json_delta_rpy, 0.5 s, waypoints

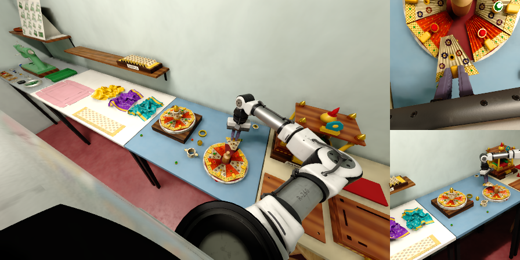R 744 54 878, -16 -5 -99, -30 95 0, 13. Base. Camera 240 37 1453, 59 31 -74, 47 -88 0

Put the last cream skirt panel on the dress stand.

{"arm": {"position": {"x": -25.0, "y": -4.1, "z": -8.0}, "rotation": {"roll": 0.3, "pitch": 0.3, "yaw": -19.2}, "grip": 0.00}, "base": {"forward": 0.1, "left": 0.2, "turn_left": 0.0}}
